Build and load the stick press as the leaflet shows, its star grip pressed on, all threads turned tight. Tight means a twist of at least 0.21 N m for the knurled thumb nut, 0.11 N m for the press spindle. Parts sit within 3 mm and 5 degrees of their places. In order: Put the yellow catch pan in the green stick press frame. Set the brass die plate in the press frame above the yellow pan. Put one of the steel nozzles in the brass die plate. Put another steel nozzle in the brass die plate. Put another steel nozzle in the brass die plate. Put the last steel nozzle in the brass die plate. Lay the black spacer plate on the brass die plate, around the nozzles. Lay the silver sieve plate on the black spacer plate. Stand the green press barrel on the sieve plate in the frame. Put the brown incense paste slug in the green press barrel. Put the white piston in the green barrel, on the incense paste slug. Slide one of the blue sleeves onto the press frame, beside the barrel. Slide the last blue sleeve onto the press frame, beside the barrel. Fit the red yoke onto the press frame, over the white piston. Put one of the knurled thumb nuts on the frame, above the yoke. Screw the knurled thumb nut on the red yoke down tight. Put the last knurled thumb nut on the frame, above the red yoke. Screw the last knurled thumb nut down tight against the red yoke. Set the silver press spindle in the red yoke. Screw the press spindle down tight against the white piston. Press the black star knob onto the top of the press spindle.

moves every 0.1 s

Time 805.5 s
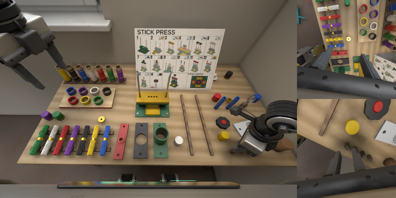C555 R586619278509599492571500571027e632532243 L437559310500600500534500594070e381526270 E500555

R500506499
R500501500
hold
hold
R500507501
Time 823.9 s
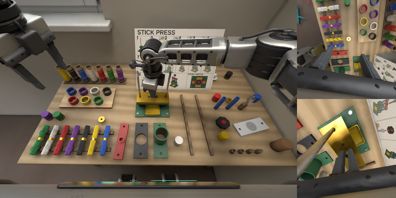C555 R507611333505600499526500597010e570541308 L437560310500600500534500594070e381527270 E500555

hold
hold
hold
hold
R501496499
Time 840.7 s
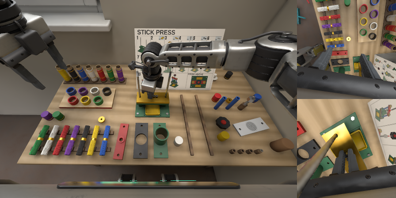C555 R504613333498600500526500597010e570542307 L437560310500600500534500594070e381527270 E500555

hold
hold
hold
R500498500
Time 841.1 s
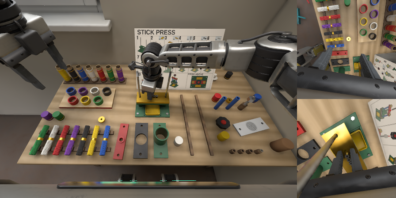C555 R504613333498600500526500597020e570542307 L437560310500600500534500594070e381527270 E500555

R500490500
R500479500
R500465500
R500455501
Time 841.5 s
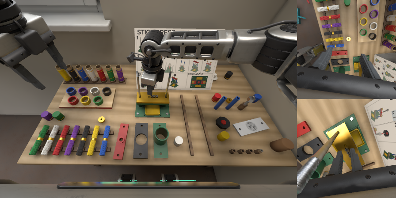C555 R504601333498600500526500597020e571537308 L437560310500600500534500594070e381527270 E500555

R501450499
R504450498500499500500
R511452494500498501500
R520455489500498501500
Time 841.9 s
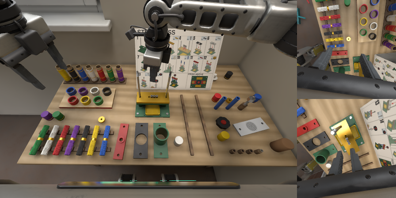C555 R507580331497600501524500597020e576526307 L437560310500600500534500594070e381527270 E500555

R529463485500498500500
R536471481500498500500
R541480479499498500500
R544488478499497501500
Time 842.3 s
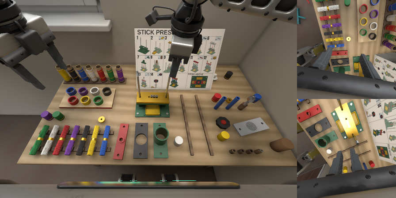C555 R524568323497600501521500598020e592520301 L437560310500600500534500594070e381527270 E500555

R546495476500497501500
R546500476500498500503e544501467
R546504476499497500500e541501463
R546507476499497500500
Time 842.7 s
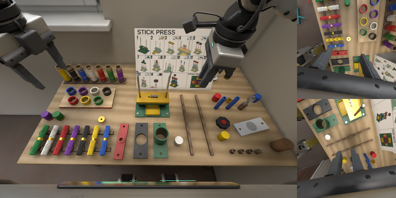C555 R545568312495600501517500599023e611521287 L437559310500600500534500594070e381527270 E500555

R545510476500497500500
R544512477500497501500
R544515477499497501500
R544517478499497500500
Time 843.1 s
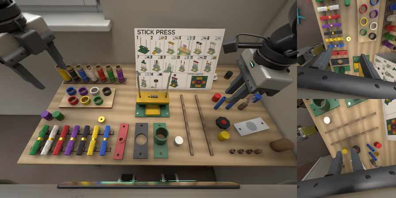C555 R564574302494600501512500599023e626525264 L437559310500600500534500594070e381527270 E500555

R543518478500498500500
R542520478500498500500
R541522478500497500500
R541524479500497500503
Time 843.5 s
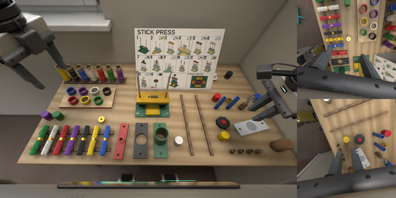C555 R583583292493600501508500600023e632527239 L436559310500600500534500594070e381527270 E500555

R540526480500497501500
R538528481500497501500
R536531481500498500500e495497465
R535534482500498500500e494498473
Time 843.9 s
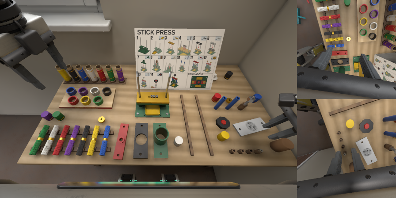C555 R600597284492600501505500600026e630526219 L437560310500600500534500594070e381527270 E500555

R532537484500498500500e496496482
R528540486500498500500e498498493
R520539490500498500500
R513536493500498500500
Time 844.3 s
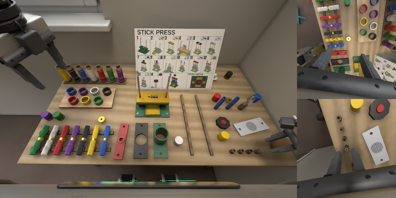C555 R610614278491600500501500600026e629525216 L437560310500600500534500594070e381527270 E500555

R506528497
R502519499
R501509500
hold
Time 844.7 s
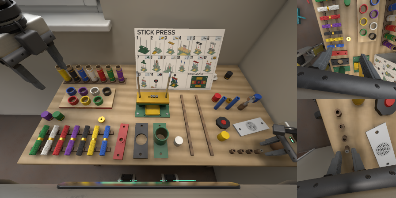C555 R612621277491600500501500600026e630525220 L437560310500600500534500594070e381527270 E500555

hold
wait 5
R499507500
R499514500
R500516500
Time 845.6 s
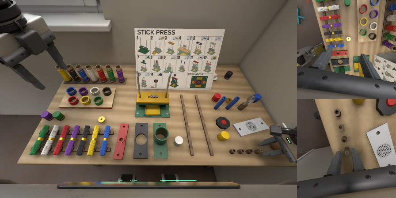C555 R611624278491600500501500600026e631526222 L437560310500600500534500594070e381527270 E500555

R501514500500499500500
R500508500
R500503500
hold
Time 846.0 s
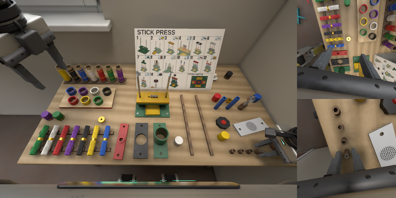C555 R612628278491600500500500600026e631526225 L437560310500600500534500594070e381527270 E500555

R500500500
R500500500500500500475
hold
hold
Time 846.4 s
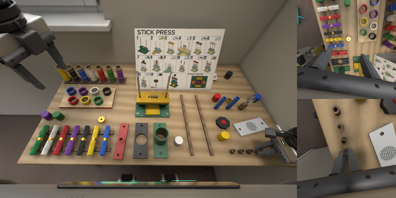C555 R612628278491600500500500600010e631526225 L437560310500600500534500594070e381527270 E500555

hold
hold
hold
R500490500
R499478500
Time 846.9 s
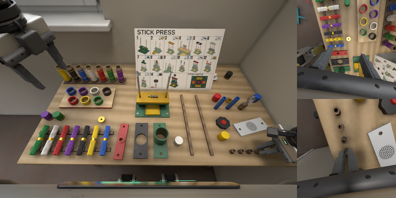C555 R612625278491600500500500600010e631526223 L436560310500600500534500594070e381527270 E500555

R493469503500501500500e497498482
R485465507500502500500e497501486
R476464513500502500500
R468466516499502500500
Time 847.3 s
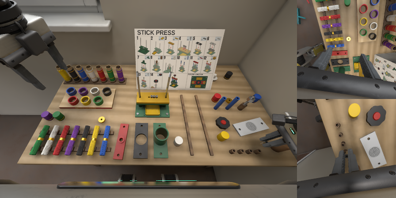C555 R604610282492600501503500600010e630526218 L437560310500600500534500594070e381527270 E500555

R462470519499502500500
R460473520500503501500
R459475521500503501500
R459477521500502500500
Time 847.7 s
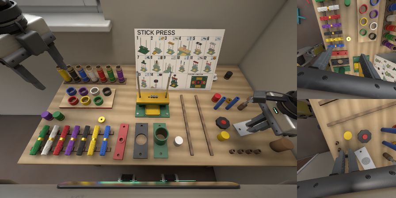C555 R586598291491600500507500600010e632528231 L437560310500600500534500594070e381527270 E500555

R458479521500503500500
R457480522500503500500
R456481522500503501500
R456483523501503501500
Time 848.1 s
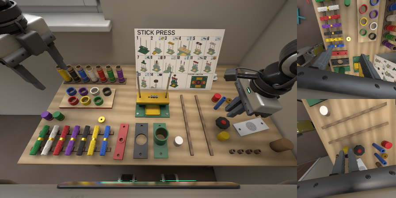C555 R566589300491600501511500599010e630529254 L437560310500600500534500594070e381527270 E500555

R456484523501503500500e481496555
R456485522500504500500e476493554
R455486523e471493550
R455488523500503501500e468493546
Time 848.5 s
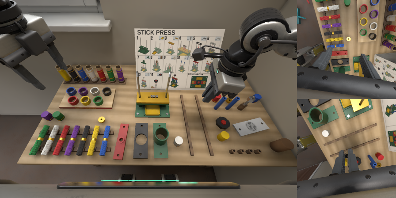C555 R547582310492600501516500599010e619526278 L437560310500600500534500594070e381527270 E500555

R455489523500503500500
R454491523500503500500
R454494523501503501500
R453496523501503501500
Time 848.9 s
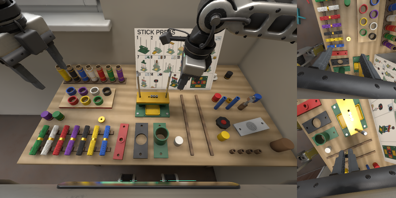C555 R526578320492600501521500598010e602524295 L437559310500600500534500594070e381527270 E500555

R453500524501503500500
R455505524500502500500
R458513522500502501500
R463521519501502501500
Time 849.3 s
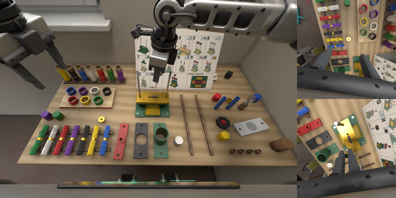C555 R506582330492600501524501597010e582525306 L437559310500600500534500594070e381527270 E500555

R474531513501502500500
R485538508
R495541504
R500539501
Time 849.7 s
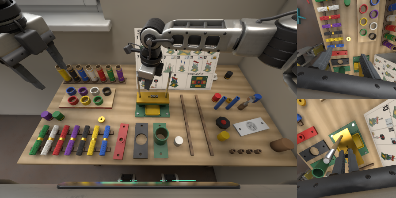C555 R500598333492600502526500597010e572533308 L437559310500600500534500594070e381527270 E500555

R501531500
R500521500
R500510500
R501503500500501500500
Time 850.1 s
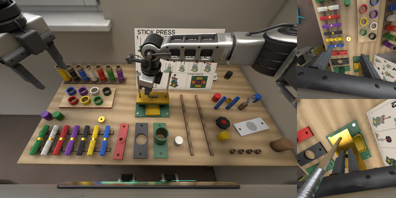C555 R500606333492600502526500597010e572538308 L437559310500600500534500594070e381527270 E500555

R501500500
hold
hold
R501502500
R501504500
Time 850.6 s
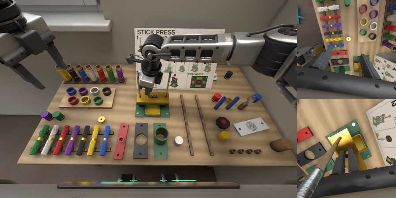C555 R501607333492600502526500596010e572538308 L437559310500600500534500594070e381527270 E500555

R501505500
R500505500
R500505500
R499505500
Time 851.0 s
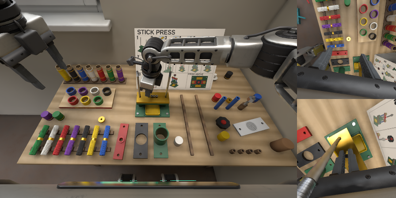C555 R501609333492600502527500596010e572540307 L437559310500600500534500594070e381527270 E500555

R499505500
R500505500
R500505500
R500505500
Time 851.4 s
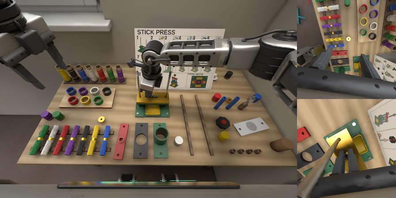C555 R501611333492600502527500596010e571541307 L437559310500600500534500594070e381527270 E500555

R500505499
R501505499
R501503500
hold
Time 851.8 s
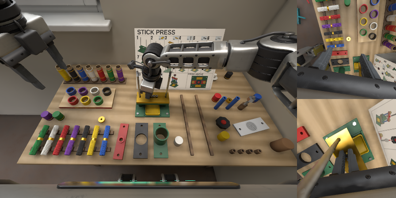C555 R501613333492600502526500596010e571542307 L437559310500600500534500594070e381527270 E500555

hold
R500500500500500500510
hold
hold
hold
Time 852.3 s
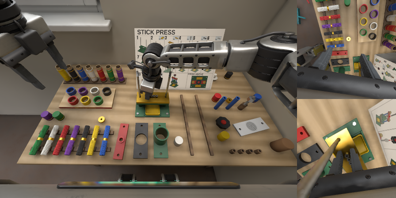C555 R501613333492600502526500596020e571542307 L437559310500600500534500594070e381527270 E500555

R500498500
R500489500
R500477500e503485502
R500464500e505478502
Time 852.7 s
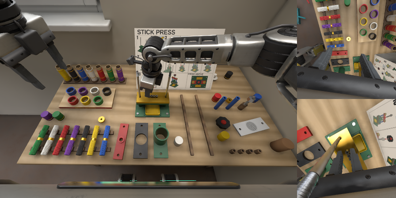C555 R501606333492600502526500596020e572539307 L437559310500600500534500594070e381527270 E500555

R500455500500500500503
R500458498500503500500
R499467494500508500504
R497483485499512499500
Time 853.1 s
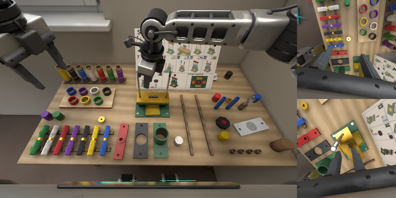C555 R501589331492600503534500594027e574530308 L437560310500600500534500594070e381527270 E500555

R495499475499516499508
R494513467499521498500
R494521464499526498508
R494524463499529499500
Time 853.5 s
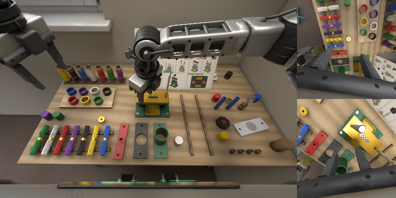C555 R498596316496600504564500577043e572531308 L437560310500600500534500594070e381527270 E500555

R494524464498530499509
R494524465498529499500
R494524465498529499508
R494527466498530499500
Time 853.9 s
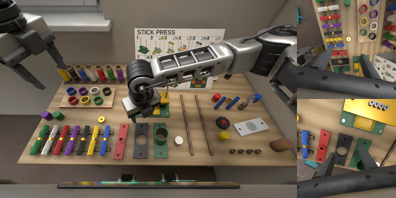C555 R496606301499600503591500541060e568539308 L437560310500600500534500594070e381527270 E500555

R494531469498529499507
R496535476498527500500
R497536483498523500500
R499530491499516500500e495517495
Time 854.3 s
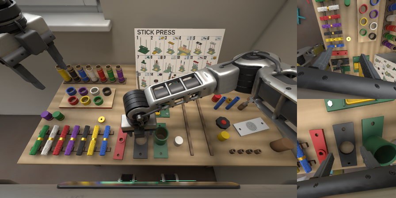C555 R494622291500600500600500505067e563551306 L436560310500600500534500594070e381527270 E500555

R499521497500509500500e497510497
R500510500
R500503500
hold
hold
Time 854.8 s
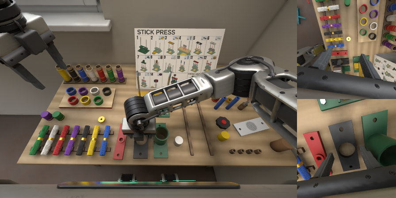C555 R494626291500600500600500500067e562553305 L437559310500600500534500594070e381527270 E500555

R500508500
R500516499
R500518499
R500516500
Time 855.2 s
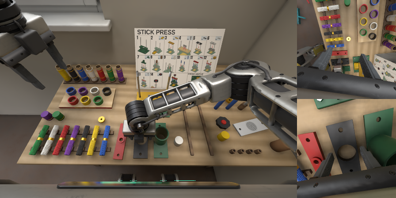C555 R494631291500600500600500500067e562556304 L437559310500600500534500594070e381527270 E500555

R500510499
R500503500
hold
R500500500500500500473
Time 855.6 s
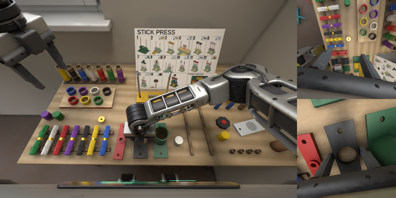C555 R494634290500600500600500500067e562558303 L437559310500600500534500594070e381527270 E500555

hold
hold
hold
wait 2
R500489500500498500500
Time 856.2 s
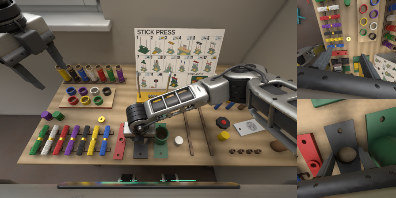C555 R494634290500600500600500500058e562558303 L437559310500600500534500594070e381527270 E500555

R500477501500494500500
R500463504500487500500
R502452507499481500500
R503448511500477500500
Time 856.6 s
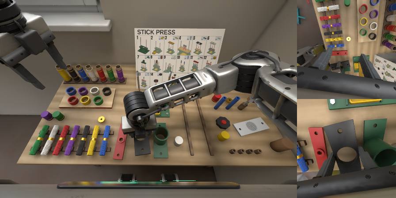C555 R494618292500600500598500519058e564548306 L437559310500600500534500594070e381527270 E500555

R504449515500474500500
R505450518500472500500
R506451520500472500500
R506454522500472500500
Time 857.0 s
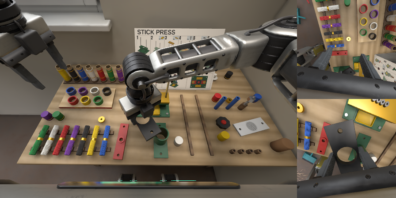C555 R496596300500600500582500557058e568534309 L437559310500600500534500594070e381527270 E500555

R507456525500471500500
R507457528500471500500
R508458530500471500500
R509460533501471500500
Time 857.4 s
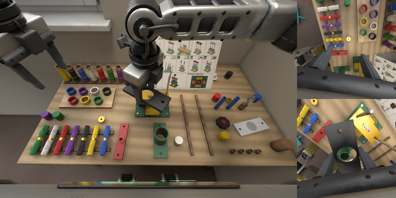C555 R500577312500600499550501587058e572523308 L437559310500600500534500594070e381527270 E500555

R510464535501473500500
R510472535500477499500
R510482534500480499500
R508498528500484500500
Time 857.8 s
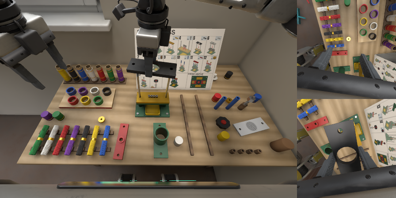C555 R504564327500600499516501599058e573518308 L437559310500600500534500594070e381527270 E500555

R505512520501488500500
R503518511501491500500
R501516504500494500500
R500510500500497500500
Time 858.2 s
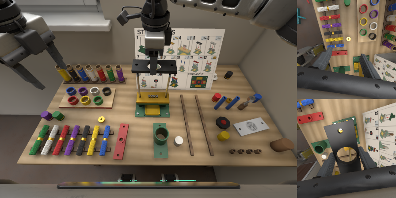C555 R506571333500600500501500600058e573522308 L437559310500600500534500594070e381527270 E500555

hold
hold
hold
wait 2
R501501500
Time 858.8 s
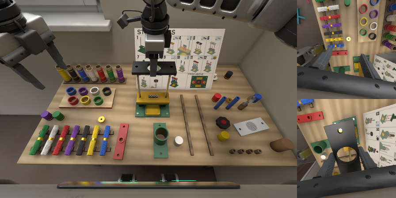C555 R505572333500600500500500600058e573522308 L437559310500600500534500594070e381527270 E500555

R501504500
R500505500
R500505500
R500504500
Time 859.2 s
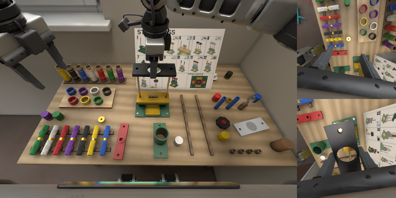C555 R506574333500600500500500600058e573523308 L437559310500600500534500594070e381527270 E500555

R500504500
R500504500
R500504500
R500502500
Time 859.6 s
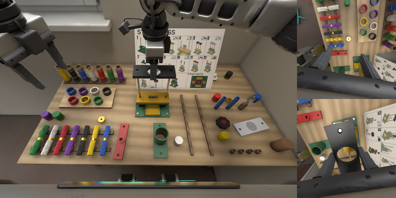C555 R506576333500600500500500600058e573524308 L437559310500600500534500594070e381527270 E500555

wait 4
R500500499
hold
hold
hold
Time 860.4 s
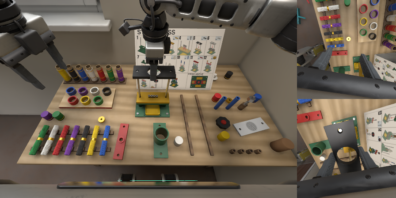C555 R506576333500600500500500600058e573524308 L437559310500600500534500594070e381527270 E500555

R500508500
R500519500
R500530500
R500537500
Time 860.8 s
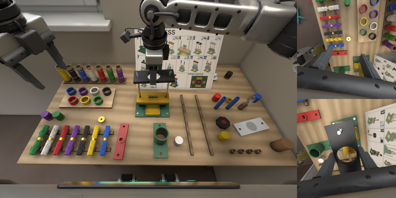C555 R506584333500600500500500600058e573528308 L437559310500600500534500594070e381527270 E500555

R500541500
R500540500
R500537500
R500533500
